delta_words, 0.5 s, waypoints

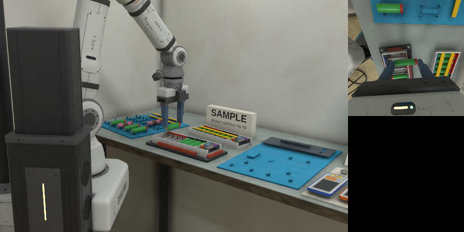R 1 365 1367, 0 100 1, 67 -1 74, 64. Camera 1257, 0 25 97, 100 -1 0

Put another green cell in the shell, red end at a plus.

R right 18 down 4 near 61 tipnear 1 ccw 2 close 24
